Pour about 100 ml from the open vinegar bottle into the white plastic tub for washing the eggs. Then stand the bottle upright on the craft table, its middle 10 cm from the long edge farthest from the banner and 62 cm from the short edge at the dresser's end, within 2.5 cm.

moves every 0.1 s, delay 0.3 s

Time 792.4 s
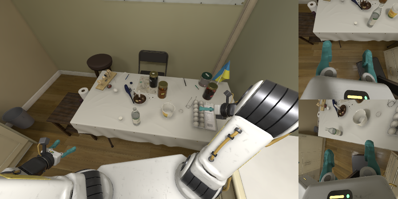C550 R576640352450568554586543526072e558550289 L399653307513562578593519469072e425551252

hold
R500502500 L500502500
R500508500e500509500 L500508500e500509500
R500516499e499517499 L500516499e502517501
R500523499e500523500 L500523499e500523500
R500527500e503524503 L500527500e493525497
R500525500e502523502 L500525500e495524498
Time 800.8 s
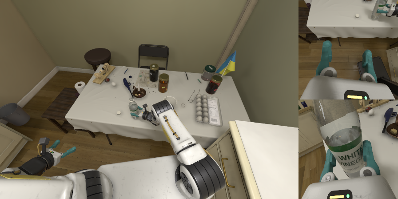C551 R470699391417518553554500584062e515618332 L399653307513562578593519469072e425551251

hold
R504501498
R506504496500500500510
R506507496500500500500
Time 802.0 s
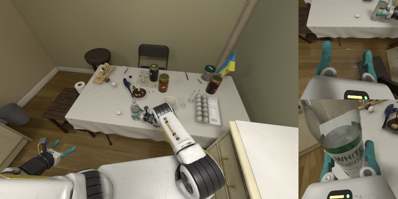C551 R471706390417517553554500584072e516625332 L399653307513562578593519469072e425551252

R501499500500500500486
hold
hold
hold
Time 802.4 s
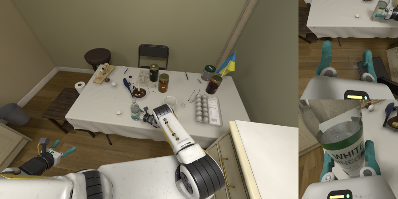C550 R471707390417517553554500584072e516625332 L399653307513562578593519469072e425551252

hold
hold
hold
R501496499
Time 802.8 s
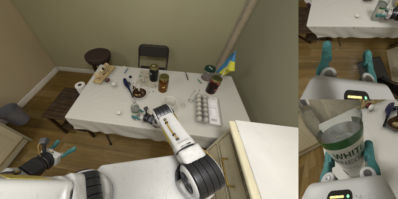C550 R471707390417517553554500584065e516625332 L399653307513562578593519469072e425551252

R501492499
R500485500
R500482499
R501483499
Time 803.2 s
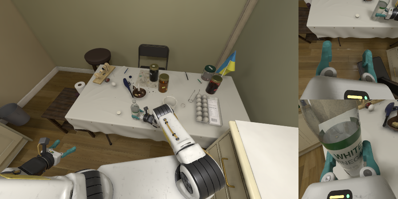C551 R472706390417518553554500584061e516624332 L399653307513562578593519469072e425551251

R501487499
R501492500
hold
hold
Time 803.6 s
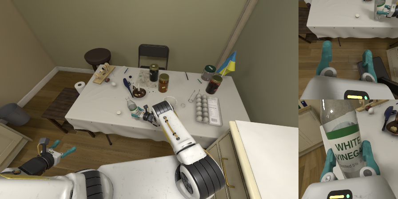C551 R472700390417518553554500584060e515618332 L399653307513562578593519469072e425551252

hold
hold
hold
hold
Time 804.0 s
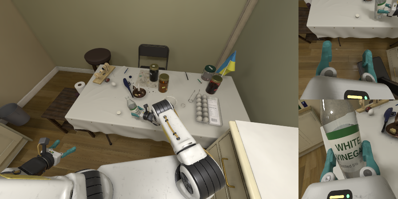C551 R471699390417518553554500584060e515617332 L399653307513562578593519469072e425551251

R500498499
hold
hold
hold
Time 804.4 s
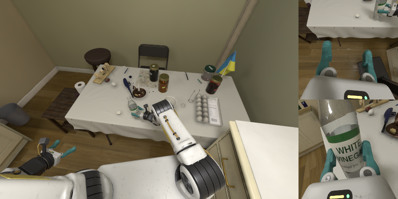C551 R471699390417518553554500584060e515617332 L399653307513562578593519469072e425551251

R503498498500500501500
R505497498499500503500
R507497498497501504500
R509497498496501505500
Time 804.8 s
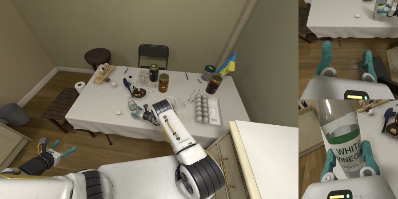C551 R471699390417518553554500584060e515617332 L399653307513562578593519469072e425551251

R511496497494500506500
R513496496493500508500
R517495496492501509500
R519495496491502511500
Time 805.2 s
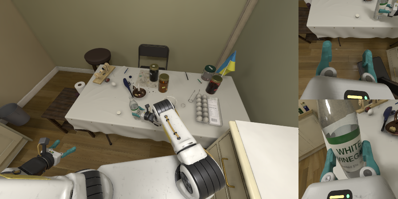C551 R474699389416515553554507584060e517617333 L399653307513562578593519469072e425551251

R522495496489502512500
R524497495488502513500e520504505
R526497495487502514500
R527496494487502514500
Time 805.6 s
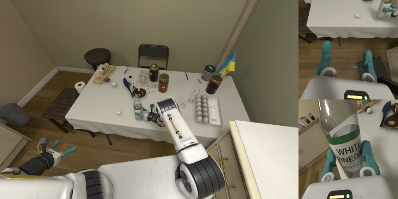C551 R481697388416510553553526580060e523618335 L399653307513562578593519469072e425551251

R526497494487503514500
R526498494486503514500
R526498495486503514500
R526498496486503514500
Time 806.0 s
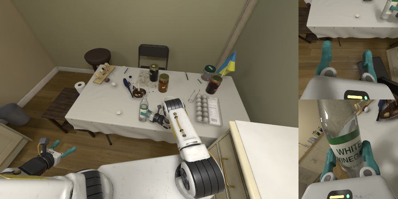C551 R492697386416504554548551572060e531619336 L399653307513562578593519469072e425551251

R525499496486504513500
R523499495486504513500
R522499495486503513500
R520499496486503512500
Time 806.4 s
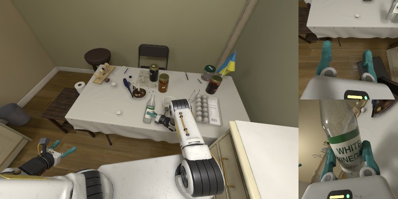C551 R502696384418499558539573556060e538620337 L399653307513562578593519469072e425551251

R517500496487503511500
R515500497489503509500
R513500497490503508500
R510499498492502507500
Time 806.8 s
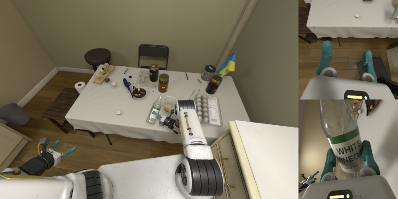C551 R511697383422497562527589537060e544621337 L399653307513562578593519469072e425551251

R508499498493502506500
R506499498494502505500
R504499499496501503500
R503499499498500502500
